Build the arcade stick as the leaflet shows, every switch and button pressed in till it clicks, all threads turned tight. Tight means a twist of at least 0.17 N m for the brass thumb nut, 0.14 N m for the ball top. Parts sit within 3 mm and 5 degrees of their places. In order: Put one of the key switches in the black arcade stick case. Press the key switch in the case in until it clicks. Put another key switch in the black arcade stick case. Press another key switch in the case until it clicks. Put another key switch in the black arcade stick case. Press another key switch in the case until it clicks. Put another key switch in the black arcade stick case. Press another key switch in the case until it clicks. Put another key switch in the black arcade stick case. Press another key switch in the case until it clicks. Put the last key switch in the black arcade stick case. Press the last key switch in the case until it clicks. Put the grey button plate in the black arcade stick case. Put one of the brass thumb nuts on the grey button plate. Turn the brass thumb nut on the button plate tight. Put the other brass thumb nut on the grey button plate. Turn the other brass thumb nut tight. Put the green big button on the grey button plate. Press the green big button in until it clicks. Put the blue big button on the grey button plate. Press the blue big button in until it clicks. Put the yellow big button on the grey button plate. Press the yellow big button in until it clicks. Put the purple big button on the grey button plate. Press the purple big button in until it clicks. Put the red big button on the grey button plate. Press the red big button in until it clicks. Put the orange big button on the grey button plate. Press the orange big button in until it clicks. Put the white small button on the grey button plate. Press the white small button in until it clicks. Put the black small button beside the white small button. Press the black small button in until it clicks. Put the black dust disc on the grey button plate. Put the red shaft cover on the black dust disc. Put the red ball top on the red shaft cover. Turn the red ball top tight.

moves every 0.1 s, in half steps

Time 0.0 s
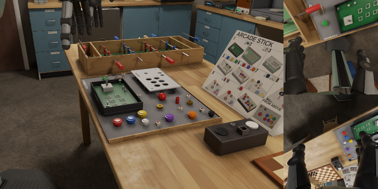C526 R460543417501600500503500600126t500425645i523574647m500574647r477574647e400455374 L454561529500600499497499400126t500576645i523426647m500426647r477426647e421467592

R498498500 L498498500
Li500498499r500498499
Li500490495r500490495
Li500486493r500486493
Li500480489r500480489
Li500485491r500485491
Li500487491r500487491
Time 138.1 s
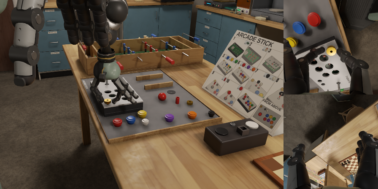C526 R478525326501600499524500597126t500425645i523574647m500574647r477574647e411438297 L475611462500600501400500510028t500524644i523401632m500478647r477401632e470511528

L498498500
hold
hold
hold
L498500500500504500500t500498500i500496497m500504500r500496497
L500498500500512500500t500496500m500505500
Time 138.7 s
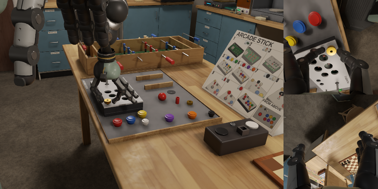C526 R478525326501600499524500597126t500425645i523574647m500574647r477574647e411438297 L475611462500600501401500510026t500523644i523400631m500480647r477400631e470511528

L498498500500528500500m500505500
L498498500500550500500t500501500m500505500
L498500500500578500500m500505500
L498500500500598500500t500497499m500505498e508492493
L498498500500610500500t500490497i500504503m500513494r500504503
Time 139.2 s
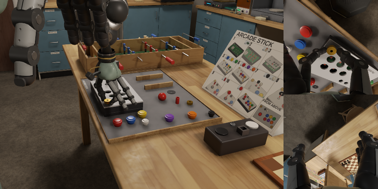C526 R479525326501600499524500597126t500425645i523574647m500574647r477574647e411438297 L475611462500600501428499569021t500523645i523398629m500484647r477398629e471510527

L496498498500612500500t500485495i500506505m500520490r500506505
L496498498500612498500t500485495i500506505m500521490r500506505
L496498500500610498500i500506505r500506505e508488493
L496498500500612500500i500506505r500506505
L496498500502612500500t500486495i500507505m500521491r500507505
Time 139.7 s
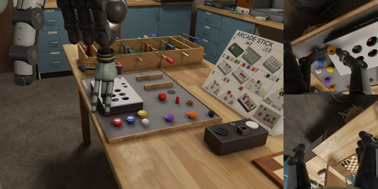C526 R479525326501600499524500597126t500425645i523574647m500574647r477574647e411438297 L475611461501600501524499597018t500521644i523406637m500485646r477406637e472508526

L498498502500614500500i500507505r500507505
L498498502500612500500
L498498502500612500500i500504503r500505503e506488494
L498498502502610500500
L498498502500612500500i500501500r500502501
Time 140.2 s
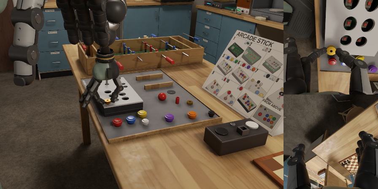C526 R478525326501600499524500597126t500425645i523574647m500574647r477574647e411438297 L474611461501600501596499527018t500520644i523413641m500484646r477414642e473506526

L498498502500612500500i500499499r500502501
L500498502500610498500e506486496
L500498502500612498500
L500498502500612500500r500502501
L500498502500612500500
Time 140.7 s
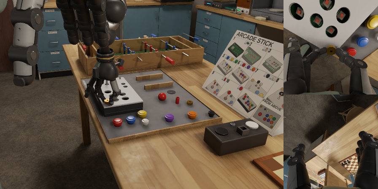C526 R478525326501600499524500597126t500425645i523574647m500574647r477574647e411438297 L474611461501600500572499430018t500520644i523416643m500484646r477416643e474503525

L502498502500614500500e506488492
L502498500500612500500r500502501
L502498500500612498500
L502498500500612498500e508486493
L502498500500612500500
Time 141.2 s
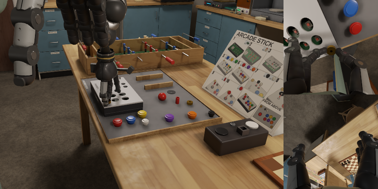C526 R478525326501600499524500597126t500425645i523574647m500574647r477574647e411438297 L474612462501600500475501403018t500520644i523416643m500484646r477418644e476500524

L502498498500612500500
L502498498500610500500
L500498498500604500500e511484491
L500498498500566500500
hold
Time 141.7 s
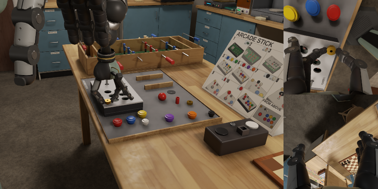C526 R479525326501600499524500597126t500425645i523574647m500574647r477574647e411438297 L475612461500600501412501452018t500520644i523416643m500484646r477418644e478497522

hold
hold
Lt500493498i500498499m500511496
L500498498498494500500t500499500i500499500m500501500
L500498498498484500500t500501500m500499500
L498498498500470500500
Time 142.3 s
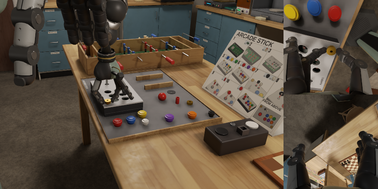C526 R478525326501600499524500597126t500425645i523574647m500574647r477574647e411438297 L475611461500600500417500445021t500522645i523416643m500483647r477418644e477497522

L498498500500436500500t500501500i500501500m500499500
L498498502500404500500t500501500i500499500m500499500r500499499
L496498502500388500500t500503500i500498499m500496500r500496498
L496500502500386498500t500503499i500499500e496512502
L494500502500386500500i500498499m500497499
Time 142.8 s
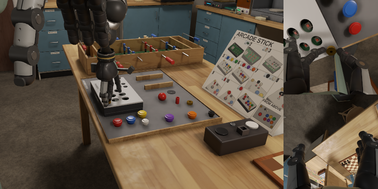C526 R478525326501600499524500597126t500425645i523574647m500574647r477574647e411438297 L475611462501600500494500400027t500524644i523414642m500479647r477415642e476500524

L496498500500388500500t500501500i500492495m500498500r500492495
L498498500500386500500t500499501i500489492r500490493
L498498500500386500500i500492494r500487491e498508500
L496500500500388500500i500489491r500491493
L498498498500388498500r500493494
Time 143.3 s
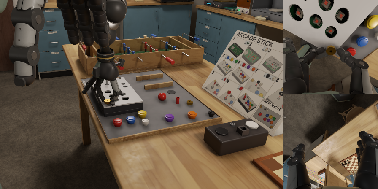C526 R479525326501600499524500597126t500425645i523574647m500574647r477574647e411438297 L474611462501600500584499446028t500524645i523405636m500478647r477401633e474503526

L498498498500384500500r500496496e498510500
L496500498500384500500i500493494r500497497
L498500500500384500500i500494494
L498498500500386500500i500496496e498508502
L500498500500386500500i500497497
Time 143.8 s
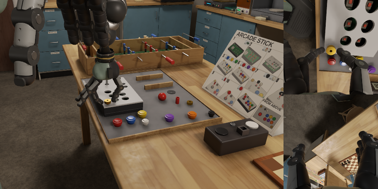C526 R479525326501600499524500597126t500425645i523574647m500574647r477574647e411438297 L474611461501600501587498549028t500524645i523401632m500478647r477398629e473506526

L498500500500386500500i500498498
L498500500500388500500e500506498
L500498500500386498500
L500498498500388498500
L498498500500386500500i500497498
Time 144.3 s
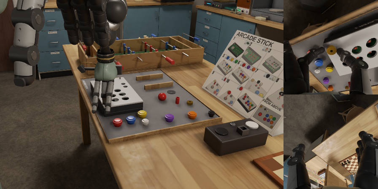C526 R478525326501600500524500597126t500425645i523574647m500574647r477574647e411438297 L475611461501600502499499600028t500524645i523401633m500478647r477398629e472508526

L500498502500384500500e498504502
L500498502498386500500i500496496
L500498500498386500500
L498500500500386500500
L498500500500388500500e498506500
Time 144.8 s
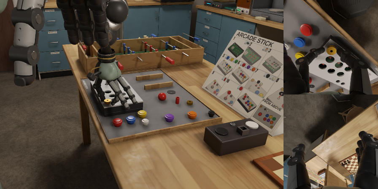C526 R478525326501600499524500597126t500425645i523574647m500574647r477574647e411438297 L475611462500600501412500547028t500524645i523397629m500478647r477398629e470511528

L498498500500396500500
L498498502500432500500
hold
hold
hold
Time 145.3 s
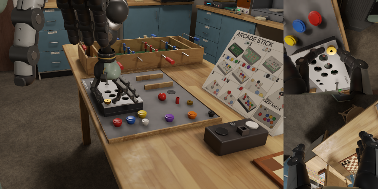C526 R478525326501600499524500597126t500425645i523574647m500574647r477574647e411438297 L475611462500600501400500508028t500524645i523397629m500478647r477398629e470511528

L498498500500504500500t500496500m500504500
L498498500500510500500t500494500m500505500
L498498498500528498500m500505500
L498498498500550498500t500499500m500505500
L500498500500578500500m500505500e506494494
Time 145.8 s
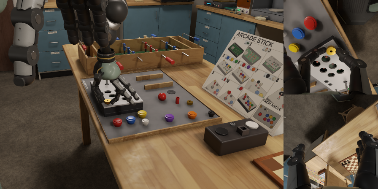C526 R478525326501600499524500597126t500425645i523574647m500574647r477574647e411438297 L475611462501600501407500536021t500521646i523397629m500482647r477398629e470511528

L500500500500600500500t500495498i500501501m500505498
L498500500500610500500t500488496i500504503m500512495r500503503e508490493
L498500500500610500500t500482493i500506505m500519491r500505504
L498498500500612500500t500482493i500506505m500521490r500506505
L498498500500612500500i500506505r500506505
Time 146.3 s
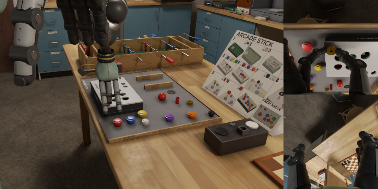C526 R478525326501600499524500597126t500425645i523574647m500574647r477574647e411438297 L475611461501600501483499599017t500519645i523403633m500484646r477403633e471509527

L498498500500612500500i500506505r500506505e509490491
L498498500500610498500i500507505r500507505
L498498500500614498500i500507504r500507504
L498498500502612500500i500507504r500507504e508490495
L498498500502610500500i500507504r500507504
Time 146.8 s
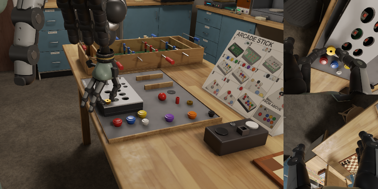C526 R479525327501600499524500597126t500425645i523574647m500574647r477574647e411438297 L474611461501600501577498564017t500519645i523413640m500484646r477413640e473507526

L498498500500612500500t500484494i500507504r500507504
L498498500500612500500i500507504r500507504e506488496
L498498500500612500500i500507503m500522490r500507503
L498498500500610500500
L498498500500612500500
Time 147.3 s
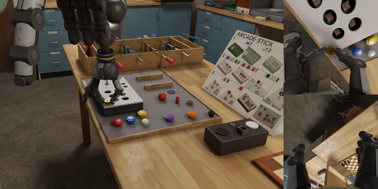C526 R479525326501600499524500597126t500425645i523574647m500574647r477574647e411438297 L474612462501600500594499466017t500519645i523422645m500484646r477422645e474504526

L498498502500612498500e506486494
L498498502500612498500
L498498500500610500500
L498498500500610500500
L500498500500612500500
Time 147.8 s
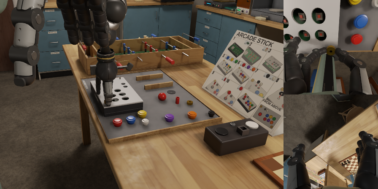C526 R479525326501600499524500597126t500425645i523574647m500574647r477574647e411438297 L474612461501600500517500401017t500519645i523423645m500484646r477423645e475502525

L500498500500612500500e509486491
L500498500500612500500
L500498500500612498500
L500498500500612498500
L500498500500604500500e509488489
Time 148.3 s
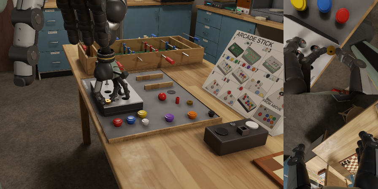C526 R478525326501600499524500597126t500425645i523574647m500574647r477574647e411438297 L475612461501600500424501435017t500519645i523423645m500484646r477423645e476499523

L500498500500566500500
L500498500500524500500
hold
hold
L500498500500498500500t500488496m500517493
L500498500500494500500t500496499m500506498
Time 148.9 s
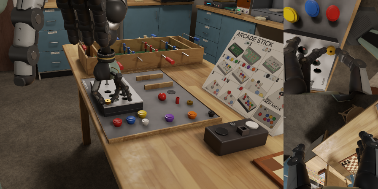C526 R478525326501600499524500597126t500425645i523574647m500574647r477574647e411438297 L475612461501600500413500451017t500519645i523423645m500484646r477423645e477498522

L500498500500484500500t500501500m500499500
L498498500500470500500
L498498502500436500500m500499500
L496498502500404500500t500500499m500499500
L496500502500388498500t500502500i500498499m500497500r500498499e498506504
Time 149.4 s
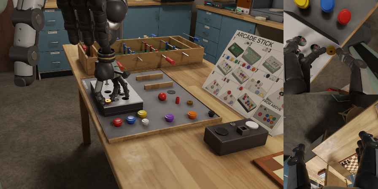C526 R479525326501600500524500597126t500425645i523574647m500574647r477574647e411438297 L475611461500600500436500424022t500521645i523423645m500482647r477423645e476499524

L498500502500386500500t500503499m500496499
L498498500500386500500t500504500m500497500
L496498500500386500500t500502500i500492496r500492496
L496498500500384500500i500488493r500487493
L496500500500386500500i500482490r500482489e496512504
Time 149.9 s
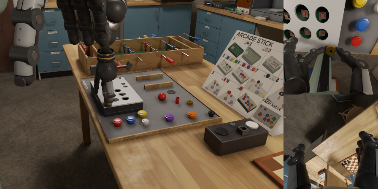C526 R479525326501600499524500597126t500425645i523574647m500574647r477574647e411438297 L475611462501600500546500411029t500525645i523416641m500478647r477415641e475502525

L496500500500388498500i500487492r500485490
L498498498500386498500i500491493r500489492e500506500
L498498500500386500500i500495495r500494495
L498498498500386500500r500496497
L498500500500384500500i500493494
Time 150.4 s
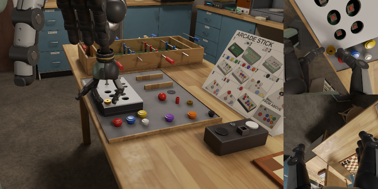C526 R479525326501600499524500597126t500425645i523574647m500574647r477574647e411438297 L474611461502600501600499498029t500525645i523404635m500478647r477399630e474505526

L498500500500386500500e500508498
L500498500498388500500
L498498498498386500500
L498498500500386500500i500497497
L500498500500386500500i500497497e500506496
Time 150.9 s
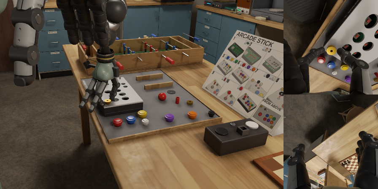C526 R478525326501600499524500597126t500425645i523574647m500574647r477574647e411438297 L474611461501600501549499587029t500525645i523400631m500478647r477397629e472508527

L500500500500386500500
L500500500500388500500
L498498500500388500500
L498498500500384500500e498506500
L500498500500386500500
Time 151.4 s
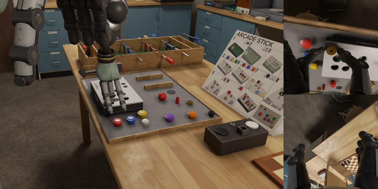C526 R479525326501600499524500597126t500425645i523574647m500574647r477574647e411438297 L475612461500600501448499585029t500525645i523400631m500478647r477397629e471510527

L500498502500386500500
L498500502500384500500e496506504
L498498500500396498500
L498498500500432498500
hold
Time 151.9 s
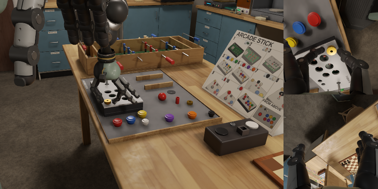C526 R479525326501600499524500597126t500425645i523574647m500574647r477574647e411438297 L475611462501600501400501509029t500525645i523400631m500478647r477397629e470511528

hold
hold
L498498500500504500500t500496500i500498498m500504500
L498498500500512500500t500495500m500505500
L498500500500530500500t500495500m500505500
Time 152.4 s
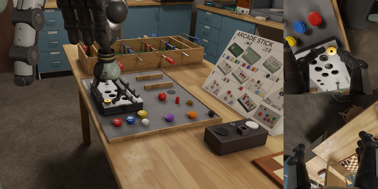C526 R479525326501600499524500597126t500425645i523574647m500574647r477574647e411438297 L475611462501600501401501512024t500522645i523400632m500480647r477397629e470511528

L498500500500550500500t500497500i500497497m500505500
L498498500500576500500t500500499m500505500
L498498500500600500500t500498499m500502499e508488495
L498498500500608500500t500492497i500498498m500509496r500501501
L498498500500612500500t500486495i500501501m500517492r500505504
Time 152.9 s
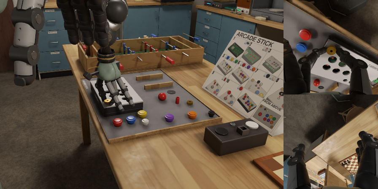C526 R479525326501600499524500597126t500425645i523574647m500574647r477574647e411438297 L475611462501600501428500570021t500522645i523401632m500483647r477397629e471510527

L496500500500612500500t500483494i500504503m500522490r500508506
L498498500500614500500i500506505e508490493
L498498500500612500500i500506505r500506505
L498498500500610500500i500507505r500507504
L498498500500612500500i500504503r500507504
